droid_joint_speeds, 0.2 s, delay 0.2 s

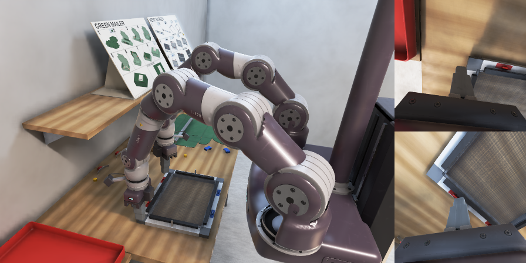R joints 3 45 23 86 1 25 -59, 486 -209 73, 1 0 -100, -82 57 -1, 0. L joints -20 54 15 84 0 27 -159, 477 36 56, -1 0 -100, 2 -100 0, 0. Torso joints 825. Base. Camera 155 620 681, 22 -87 -44, -96 -26 4

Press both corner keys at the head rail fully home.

[0.33, 0.08, -0.05, -0.12, 0.02, 0.09, 0.90, 1.00, 0.00, 0.01, 0.00, 0.00, 0.00, -0.01, 0.00, 1.00, 0.000, 0.000, 0.000, 0.00]
